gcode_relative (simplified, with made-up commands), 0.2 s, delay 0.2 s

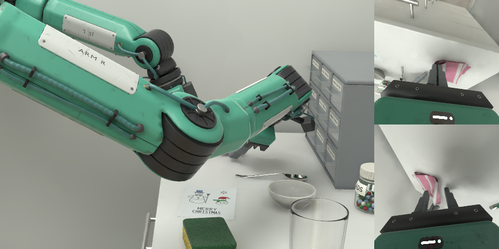R 739 -230 33, 12 70 -71, -50 -58 -65, 40. L 688 -157 39, 27 -34 -90, 68 73 -7, 3. Camera -222 -1052 440, 68 68 -28, 71 -70 2

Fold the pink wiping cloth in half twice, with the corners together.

T1 G91 G1 X1.5 Y1.9 Z-1.5 A-5.7 B2.7 C-1.5 S34.3
T2 G91 G1 X0.0 Y0.0 Z0.0 A0.0 B0.0 C0.0 S4.4
